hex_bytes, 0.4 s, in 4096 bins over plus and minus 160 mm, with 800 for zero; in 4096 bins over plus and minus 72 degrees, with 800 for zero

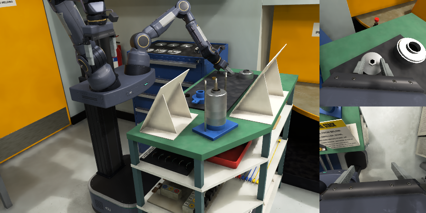R -227 236 985, 0 100 0, -54 0 -84, 110. L 422 571 1751, 68 68 27, 37 0 -93, 42. Base. Camera 1453, -3 42 91, 100 7 0

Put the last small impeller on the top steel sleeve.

8008008008008008000008027FC804800800800FAF800800800
